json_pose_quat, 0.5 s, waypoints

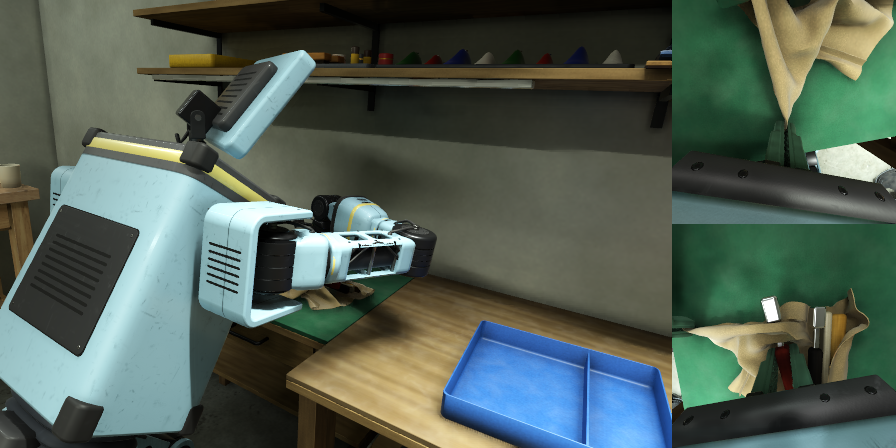R 486 -44 44, -5 18 -98, 97 23 0, 17. L 337 -11 25, 18 -8 -98, -37 -93 1, 3. Base. Camera -428 -712 513, 81 53 -27, 56 -83 5
{"right": {"position": [0.486, -0.044, 0.044], "rotation": [0.075, -0.616, -0.782, -0.058], "gripper": 0.017}, "left": {"position": [0.337, -0.011, 0.025], "rotation": [0.021, 0.978, -0.186, 0.098], "gripper": 0.003}, "base": [0.000, 0.000, 0.000]}

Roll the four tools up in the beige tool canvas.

{"right": {"position": [0.485, -0.041, 0.054], "rotation": [0.094, -0.615, -0.780, -0.072], "gripper": 0.009}, "left": {"gripper": 0.004}}
